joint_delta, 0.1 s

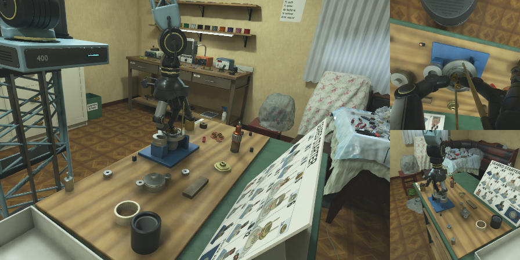R joints 0 37 14 129 -28 16 -55, 541 105 114, 0 1 -100, -5 100 1, 18, tips 0 -22 158, 30 122 159, 0 19 160, -30 121 160. Torso joints 629. Base. Camera 913 -564 426, -35 86 -38, 91 41 10

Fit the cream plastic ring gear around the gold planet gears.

R505493506501502506498501t500499500i500502498m500500500r500505496 B500500500
